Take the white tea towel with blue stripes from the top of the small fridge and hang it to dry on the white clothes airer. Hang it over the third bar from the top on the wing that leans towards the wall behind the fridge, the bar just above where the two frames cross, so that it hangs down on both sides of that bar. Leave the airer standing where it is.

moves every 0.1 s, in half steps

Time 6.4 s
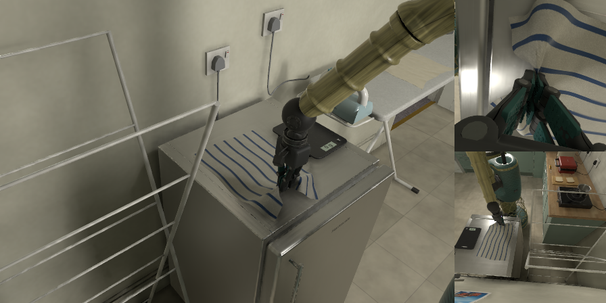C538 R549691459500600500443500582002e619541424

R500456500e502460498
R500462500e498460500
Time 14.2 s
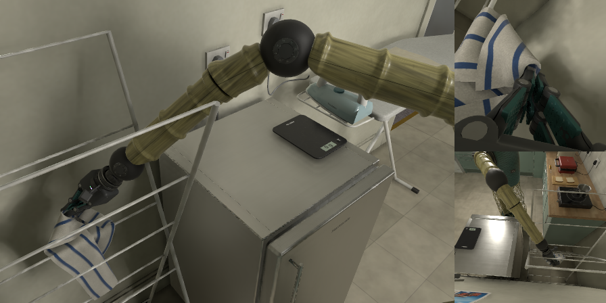C538 R402705438429570495444448565002e534585443

R499510508
R500502502
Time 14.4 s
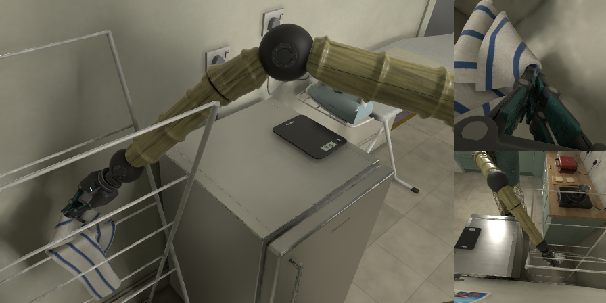C538 R401706439429570496445447565002e533587442

hold
hold
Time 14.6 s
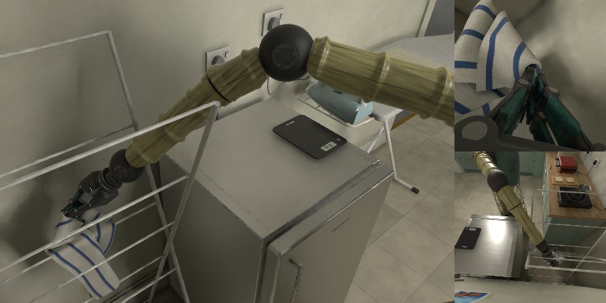C538 R401706439429570496445447565002e533587442

hold
hold
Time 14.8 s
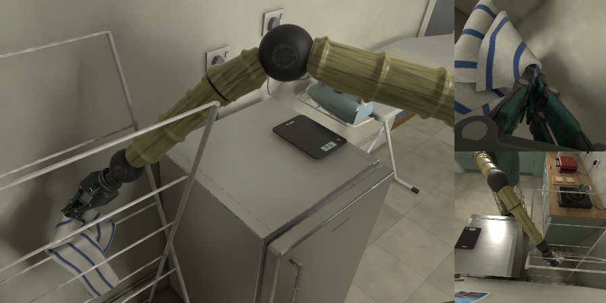C538 R401706439429570496445447565002e533587442

hold
hold
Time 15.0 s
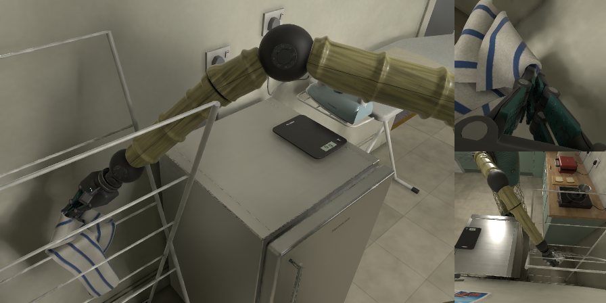C538 R401706439429570496445447565002e533587442

hold
hold
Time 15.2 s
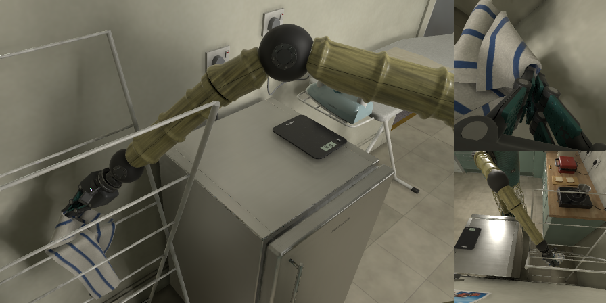C538 R401706439429570496445447565002e533587442

hold
R500500500500500500532
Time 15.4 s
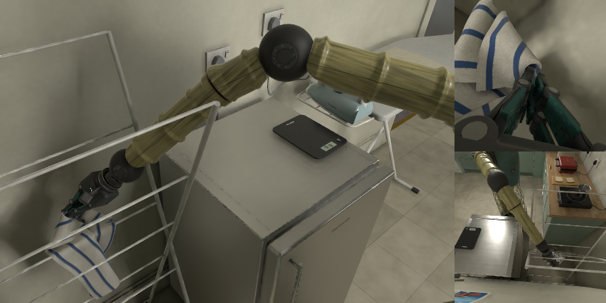C538 R401706439429570496445447565002e533587442

hold
R502498500
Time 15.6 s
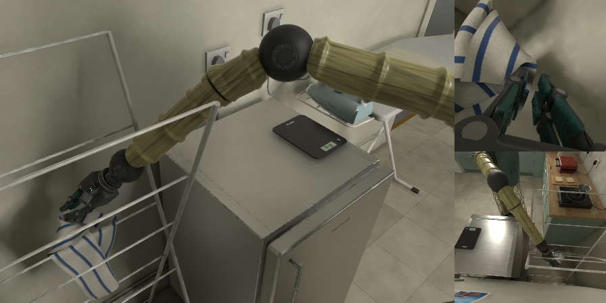C538 R401706439429570496445447565030e533587442

hold
hold
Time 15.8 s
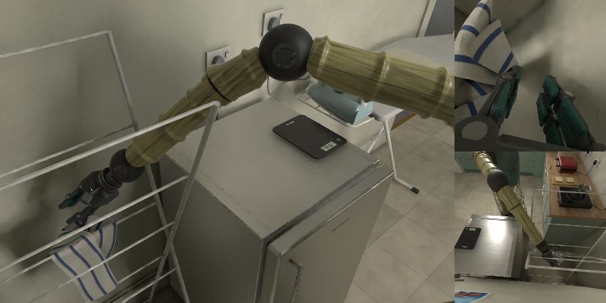C538 R402706439429570496445447565034e534586442

hold
R502498500
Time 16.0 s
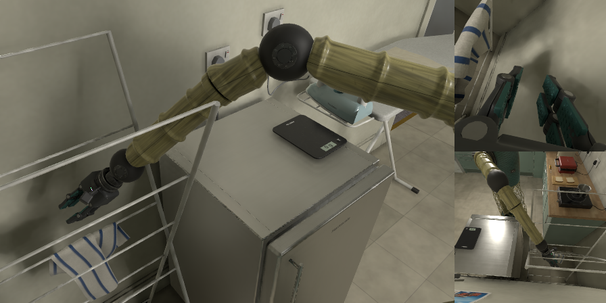C538 R402706439429570496445447565034e534586442

R506490497
R510478497502502498500
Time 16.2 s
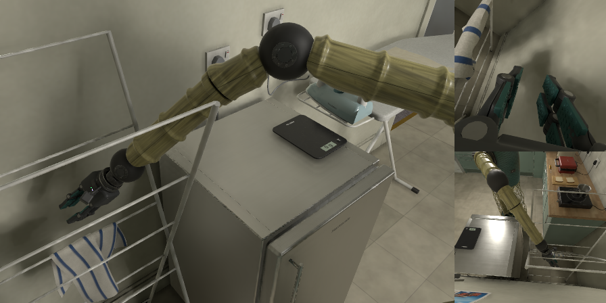C538 R402706439429570496445447565034e534585442

R517458494502502496500
R525438487503504494505
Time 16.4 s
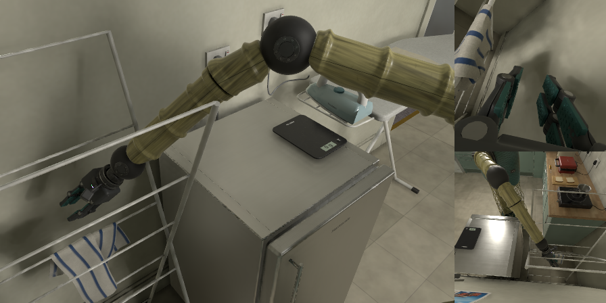C538 R404702439430571497445448565034e534580440

R535426488501504494500
R542418483500502496500
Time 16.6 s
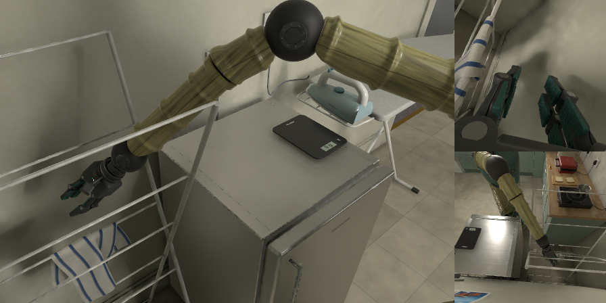C538 R407694437431573499445448565039e536570436

R553418484494498497500
R562418477486494500500
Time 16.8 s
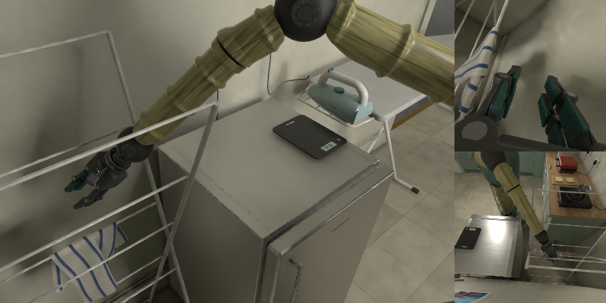C538 R413685435432573497444450566039e540560438

R566420475482494502500
R568418474482494502517
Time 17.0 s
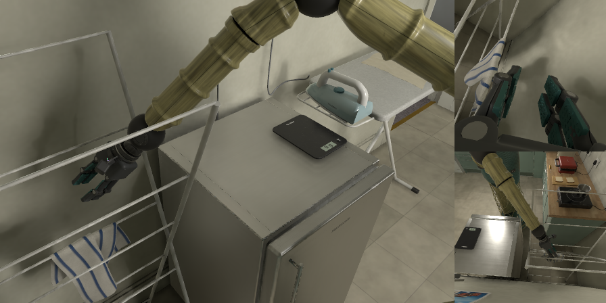C538 R420676433431572491443454568039e546551446

R566416480488496497500
R567412490495498492540
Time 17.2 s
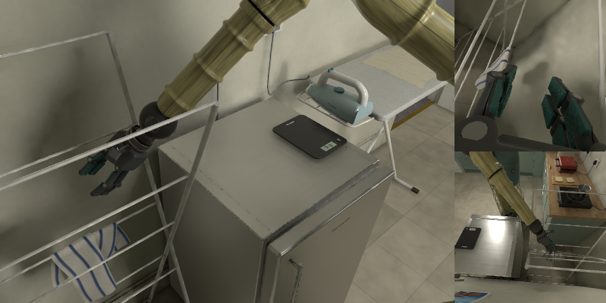C538 R427667431431571487442457569056e553543451

R565410503501502490540
R564412513503504488540
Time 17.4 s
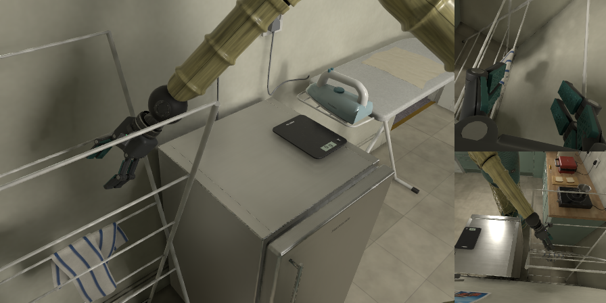C538 R434657431433574487441459570092e559532449

R561416519500504486520e561414469
R559418526498502486500e562426483
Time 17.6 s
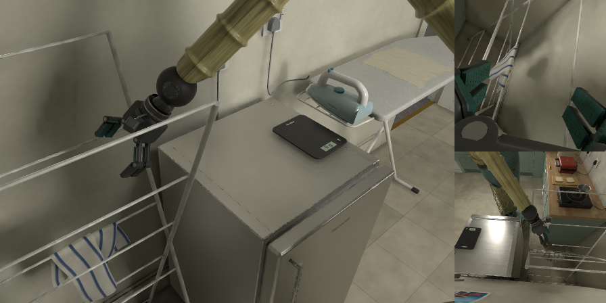C538 R441648433437577489441461571112e566523446

R547434523497502488500
R532456517497502492500
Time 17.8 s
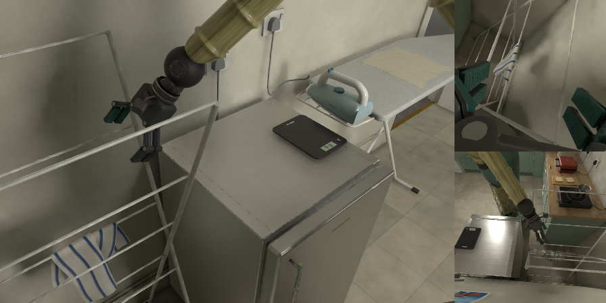C538 R447641436440579488440465572111e572516446

R517476508497500494500
hold
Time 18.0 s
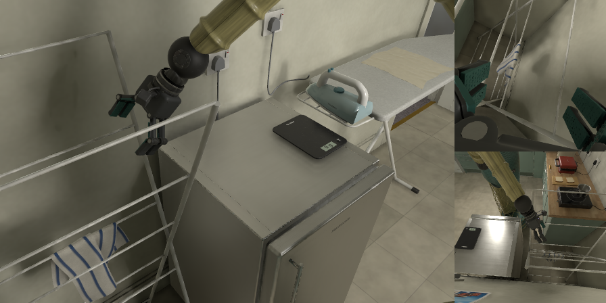C538 R449638437441580488439467572111e575514447

hold
hold
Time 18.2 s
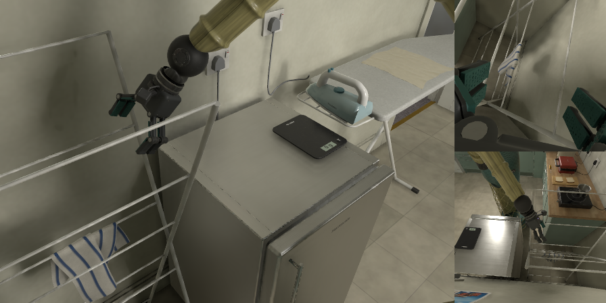C538 R449638437442580487439467572111e575514447

hold
hold
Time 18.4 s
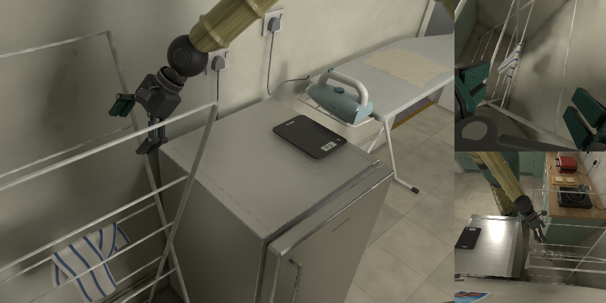C538 R449638437442580487439467572111e575514446

hold
hold
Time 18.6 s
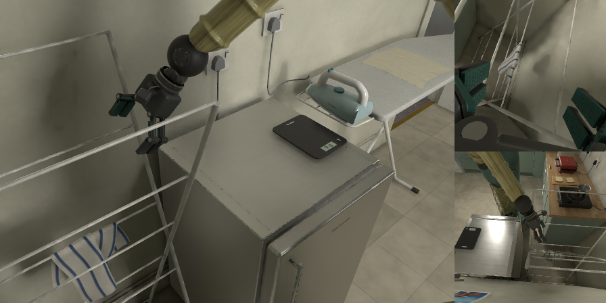C538 R449638437442580487439467572111e575514446

hold
hold
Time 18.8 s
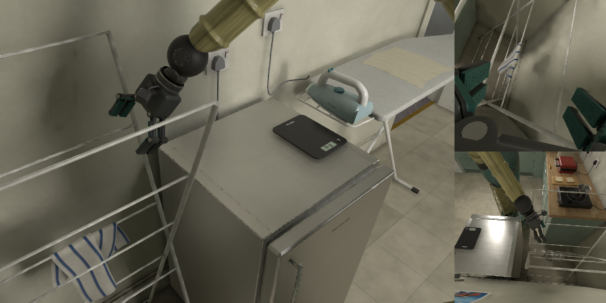C538 R449638437442580487439467572111e575514446

done
